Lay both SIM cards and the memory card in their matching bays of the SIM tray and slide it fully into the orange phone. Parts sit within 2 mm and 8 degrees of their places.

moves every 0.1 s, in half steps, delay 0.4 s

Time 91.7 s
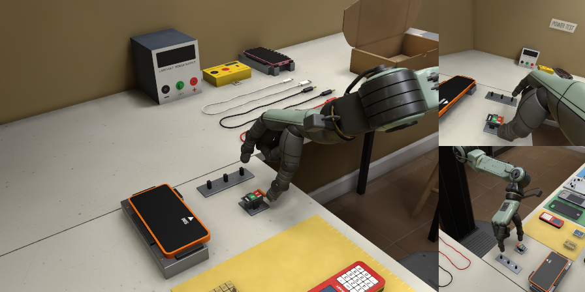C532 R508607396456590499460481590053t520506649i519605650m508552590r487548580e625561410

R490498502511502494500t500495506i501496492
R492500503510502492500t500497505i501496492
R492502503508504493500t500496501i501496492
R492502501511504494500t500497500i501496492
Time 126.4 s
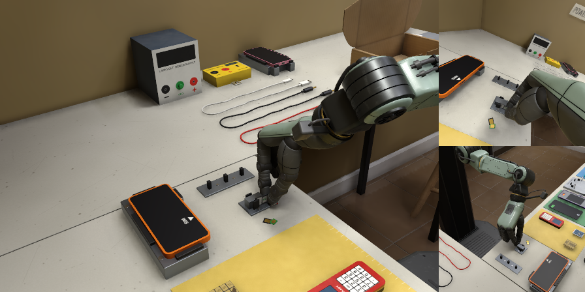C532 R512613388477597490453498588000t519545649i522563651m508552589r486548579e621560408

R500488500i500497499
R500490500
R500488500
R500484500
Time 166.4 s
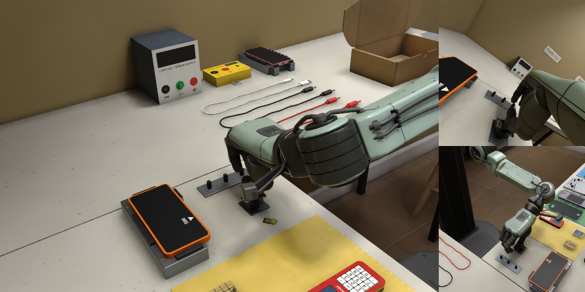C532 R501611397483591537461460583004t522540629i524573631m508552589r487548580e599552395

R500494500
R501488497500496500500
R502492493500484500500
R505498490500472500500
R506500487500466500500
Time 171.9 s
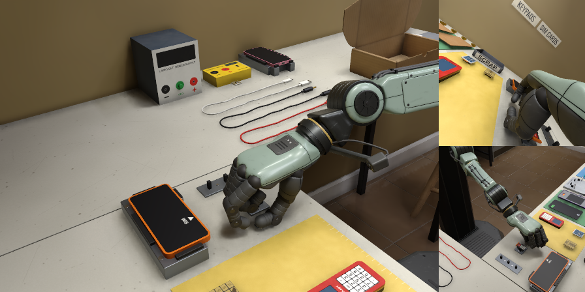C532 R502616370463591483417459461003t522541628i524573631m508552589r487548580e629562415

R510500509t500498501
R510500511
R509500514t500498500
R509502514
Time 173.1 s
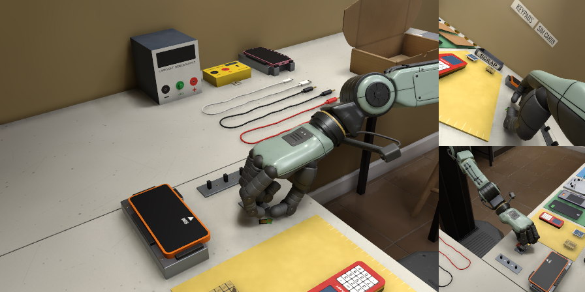C532 R509616377463591483417459461004t522540629i524573631m508552589r487548580e637562417

R490478497t500501500
R486474492
R486474492
R490484495
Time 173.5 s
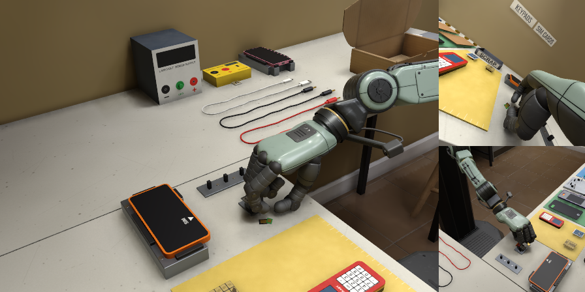C532 R511616379463591483417459461004t522539629i524573631m508552589r487548580e639563418

hold
hold
hold
hold
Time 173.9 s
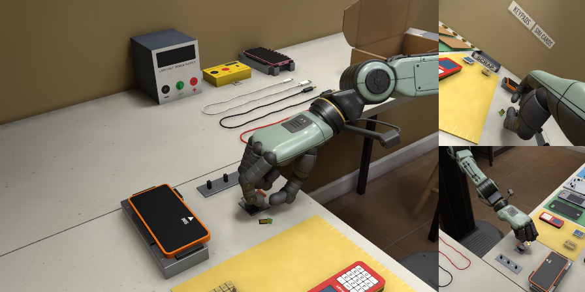C532 R508611378463591483417459462003t522540629i524573631m508552589r487548580e637562417

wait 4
R504486500
R511472500
R511470500
R509474501
R506486500
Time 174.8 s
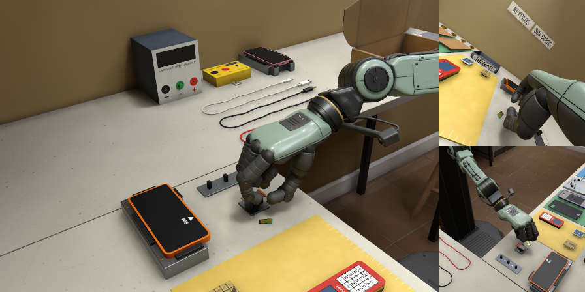C532 R508610378463591483417459461003t522540629i524573631m508552589r487548580e637562417

R502496499
hold
hold
hold
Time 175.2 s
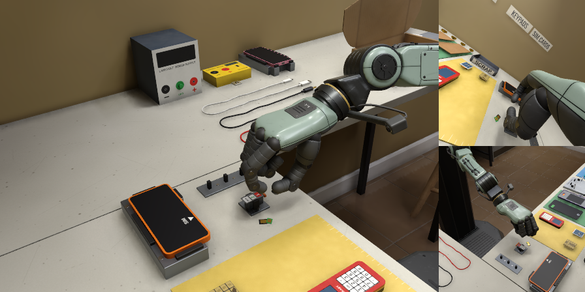C532 R510604378463591483417459462003t522540629i524573631m508552589r487548580e639563418

Rt514505503i499507504m499502504r500500502
Rt541524499i499543512m497514538r500499519
Rt553544486i503578500m495565560r496531556
Rt541559469i509582481m497617533r492592554
Rt510560461i509547480m500613491r492616518
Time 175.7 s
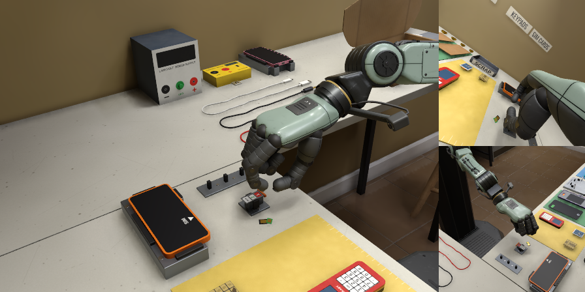C532 R510604378463591483417459461003t523540629i524573631m508552590r487548580e639563418

Rt493542469i508516488m503565471r496587483
Rt490520485i504507493m502513490
Rt494503500i498493507m500490508r499511490
Rt496483512i490459528m499446525r500479513
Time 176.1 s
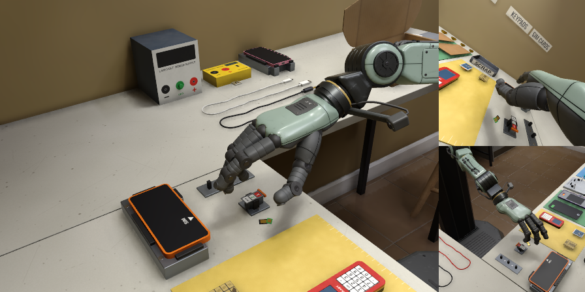C532 R510604378463591483417459461033t579581618i526649634m503618652r482581639e639563418

Rt486465517i489415533m500396502r504416517
Rt472451510i494406517m502393457r508386477
Rt462449495i499438502m503435446r508413445
Rt471464492r504466446
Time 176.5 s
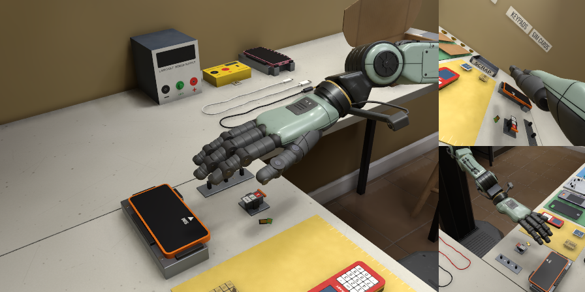C532 R510604378463591483417459461027t573621591i531662626m505670634r478668622e639563418

Rt486483494m501497490r501495475
Rt493497494i501496499m500499493r500500491
R500502500t497499498i501495499m500500494
R500508506496510500500t498498498
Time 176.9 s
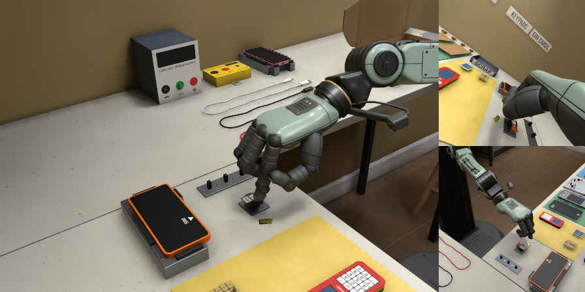C532 R510604378463591483417459461000t540565602i522564651m507554600r486549596e639563418

R500514513489520500500t498499499i500497499
R503516514487524500500
R502514512487522500500
R501508508492512501500
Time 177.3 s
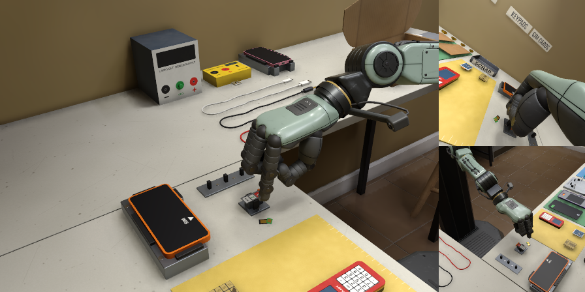C532 R510604378463591483417459461000t529554597i523560650m508553591r486548580e639563418

R499504503
hold
hold
hold
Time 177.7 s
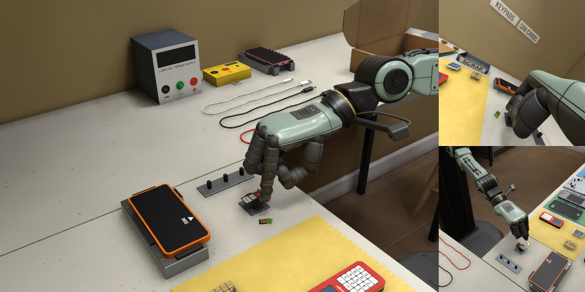C532 R511607381460590480412456480000t527553596i523558649m508553590r486548580e643562418

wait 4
R505504490
R508510480
R508520482
R505524490
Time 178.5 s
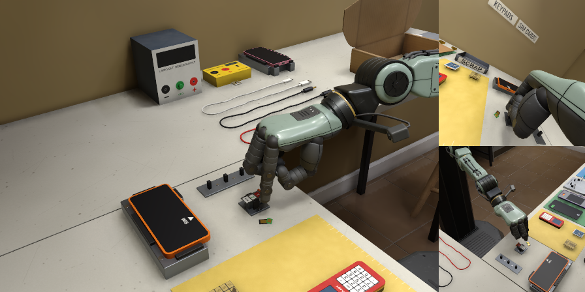C532 R510608381460589480412456481000t527553596i523558649m508553590r486548580e643562418

R501522497
R500520500
R500516500
R500512500
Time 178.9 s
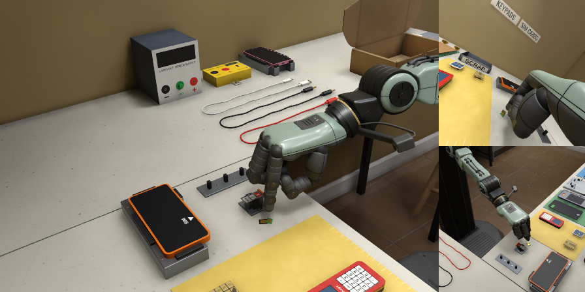C532 R512611378460589480412456481000t527553596i523558649m508553590r486548580e643562418

hold
hold
hold
hold
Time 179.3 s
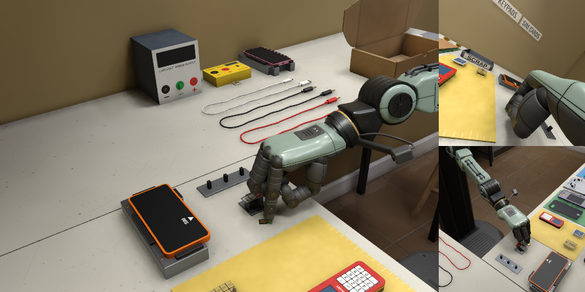C532 R512615378460589480412456481000t527553596i523558649m508553590r486548580e643562418

R502502499
R500504500
hold
R500502500
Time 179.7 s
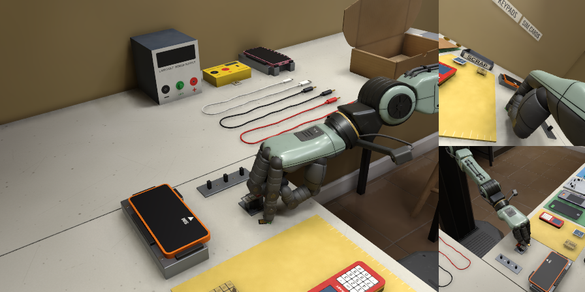C532 R512615378460589480412456481000t527553596i523558649m508553590r486548580e642562418

hold
hold
hold
R506502500
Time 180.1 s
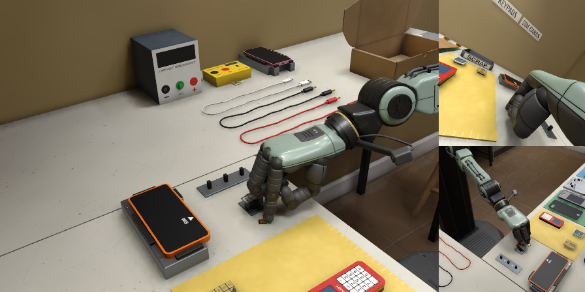C532 R512615378459589480412456481000t527553596i523558649m508553590r486548580e642562418

R511502502
R514502503
R514502503
R513502506
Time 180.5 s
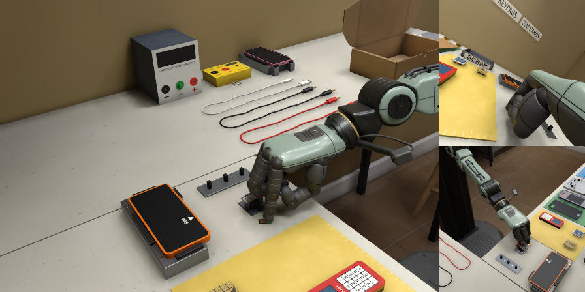C532 R512615378459589480412456481000t527553596i523558649m508553590r486548580e642562418

R512502509i500498499
R512502510
R515502512i501497499
R513500512i500501500
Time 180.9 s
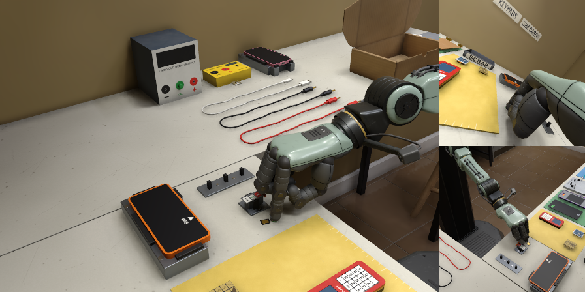C532 R515615378459589480412456481000t527553596i523558649m508553590r486548580e645562419

R513502512i500501500
R512502510i500501500
R512500510i499503501
R513500512i500497499
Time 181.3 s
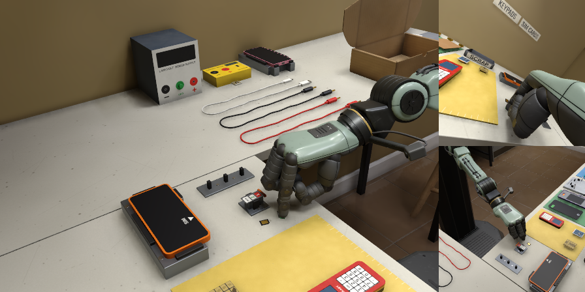C532 R518615380459589480412456481000t527553596i523557649m508553590r486548580e649562420

R513500512i499502500
R513500512i500500499
R512502510i501495498
R512500510i501492498
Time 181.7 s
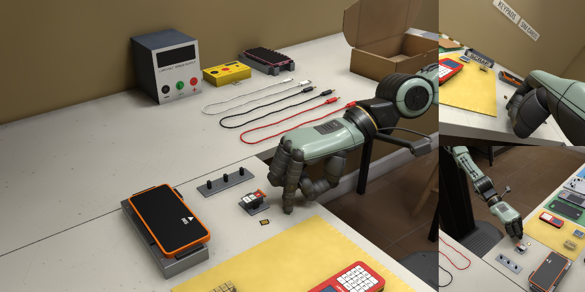C532 R521615383460589480412456481000t527553596i523560649m508553590r486548580e652562420

R510498509i501491497
R501492504i501495498
R489484500i501494497
R475474494i500501501
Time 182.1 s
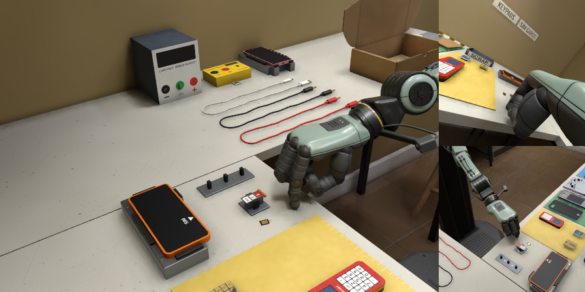C532 R524615385460589480412456481000t527553596i523559648m508553590r486548580e655561420

R464470490i499506503
R456476484i499507503
R450482480i499505502
R454488480
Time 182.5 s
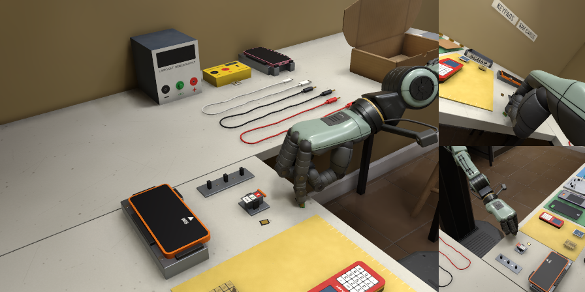C532 R523613386460589480412456481000t527553596i525549645m508553590r486548580e656561420

R465494485
R480498492
hold
hold
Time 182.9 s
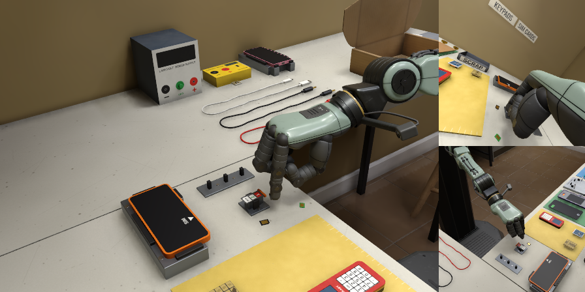C532 R513608383460589480412456481000t527553596i523558649m508553590r486548580e647562419

Ri500499500
hold
hold
hold
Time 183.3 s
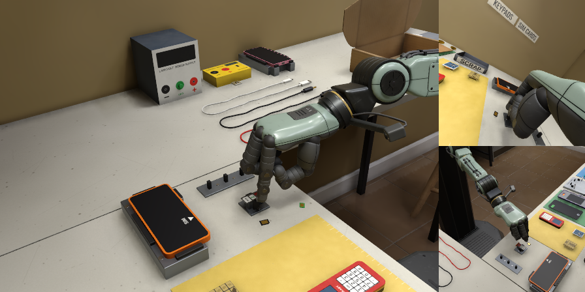C532 R509607381460589480412456481000t527553596i523558649m508553590r486548580e642562418

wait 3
R502506489
R505514479
R506520481
R503522486
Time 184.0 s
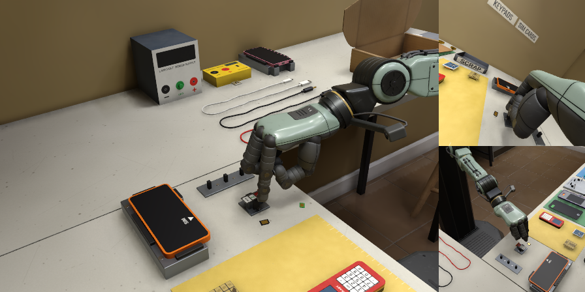C532 R509607381460589480412456481000t527553596i523557649m508553590r486548580e642562418

R502522493
R499520498
R500516500
R500510500
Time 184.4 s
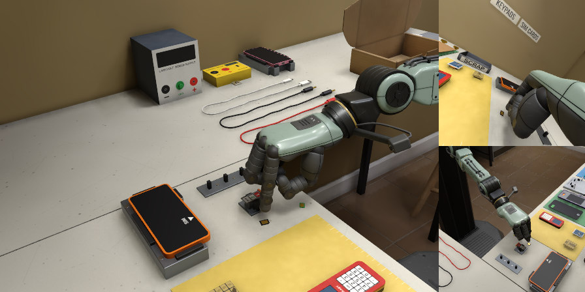C532 R510610378460589480412456481000t527553596i523557649m508553590r486548580e642562418

hold
Ri500499500
hold
Ri500499500
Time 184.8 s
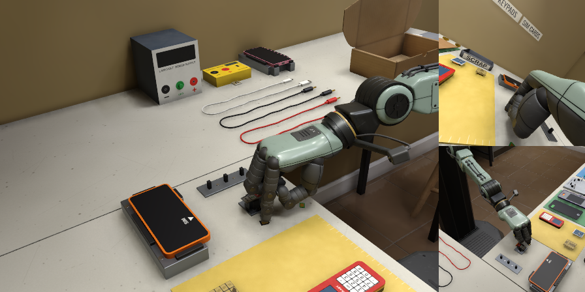C532 R510615377460589480412456481000t527553596i523557649m508553590r486548580e641562418

hold
Ri500501500
R501500504
R505500509
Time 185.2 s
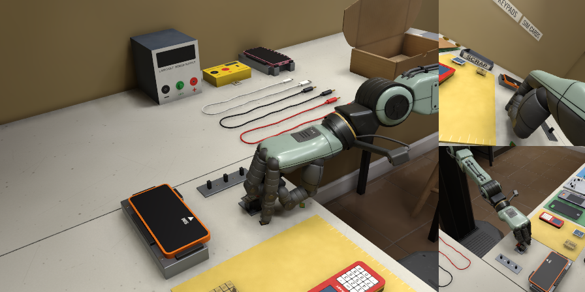C532 R510615377460589480412456481000t527553596i523557649m508553590r486548580e641562418

R510502511i499502501
R511502513i500499500
R511500513i500501501
R509500514i500498499
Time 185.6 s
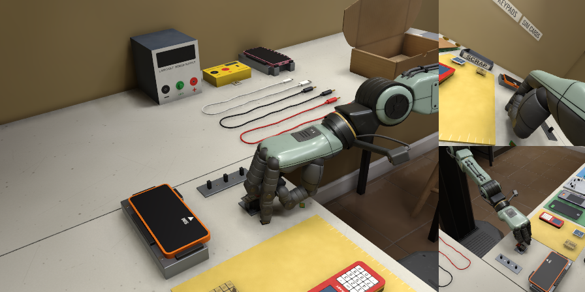C532 R511615378460589480412456481000t527553596i523558649m508553590r486548580e641562418

R509500514
R509500514i500499500
R509502514i500501500
R509502514i500501500
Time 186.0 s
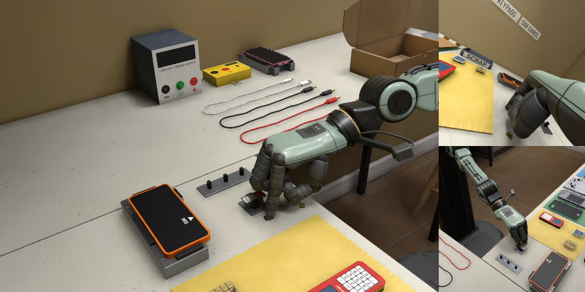C532 R513615380460589480412456481000t527553596i523559649m508553590r486548580e644562419

R509500514i500499500
R509500514i499502501
R508500516
R508502516i500499500
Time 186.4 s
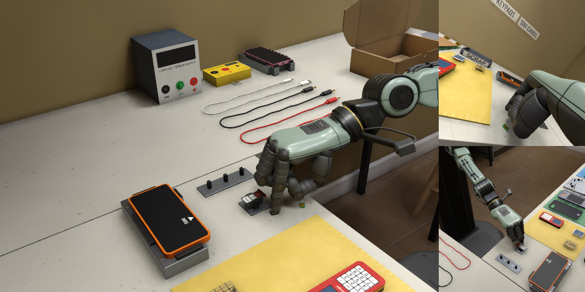C532 R515615383460589480412456481000t527553596i523557649m508553590r486548580e647562419

R508498510
R504490505
R501478502
R498464501
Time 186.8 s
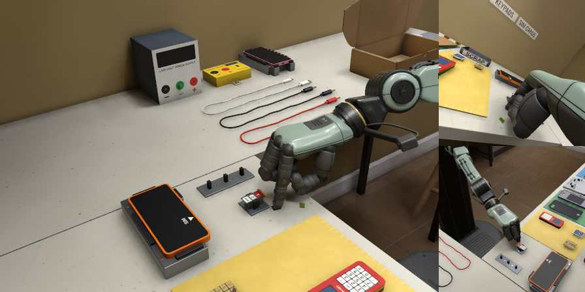C532 R517615387459589480412456481000t527553596i523560650m508553590r486548580e649562419

R498458501
R500460500
R500470500
R500486500
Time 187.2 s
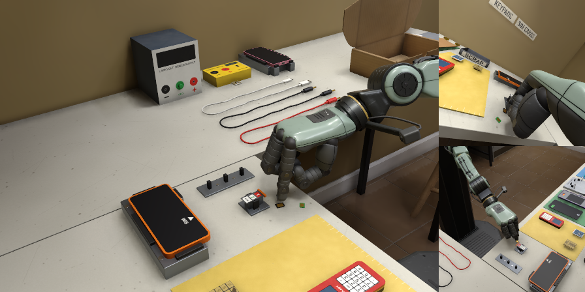C532 R518612388460589480412456481000t527553596i523557649m508553590r486548580e651562419

hold
hold
hold
hold
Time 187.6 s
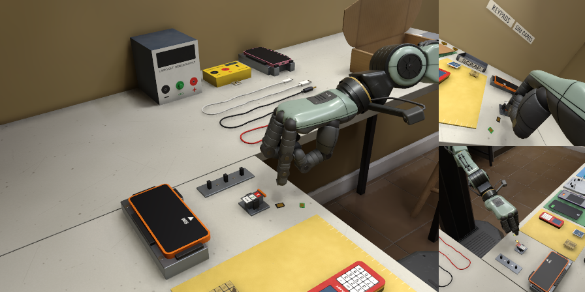C532 R518604388459589480412456481000t527553596i523557649m508553590r486548580e652562419

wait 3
R500490500
R500480500
R500478500
R500480500
hold
R500496500
